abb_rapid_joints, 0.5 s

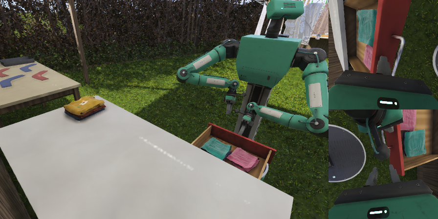R joints 61 31 -123 144 10 -90 31, 271 -89 834, 41 19 -89, 91 0 41, 34. L joints 45 23 -115 120 -13 -98 22, 361 45 756, 74 -3 -67, -67 0 -74, 0. Torso joints 681. Base. Camera 1415 230 1461, -67 -55 -49, -64 77 3
T_ROB_R: MoveAbsJ [61.3,31.4,-123.3,144.1,10.1,-89.7,31.1], vmax, fine, tool0;
T_ROB_R: g_MoveTo 34.5;
T_ROB_L: MoveAbsJ [45.4,23.5,-115.3,120.3,-12.8,-97.9,21.7], vmax, fine, tool0;
T_ROB_L: g_MoveTo 0.0;
Set_torso [681.1];
Set_base [0.0,0.0,0.0];

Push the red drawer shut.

T_ROB_R: MoveAbsJ [61.3,31.5,-123.3,144.1,10.2,-89.6,31.1], vmax, fine, tool0;
T_ROB_L: MoveAbsJ [45.1,23.1,-115.2,117.7,-13.7,-96.9,22.0], vmax, fine, tool0;
T_ROB_L: g_MoveTo 0.3;
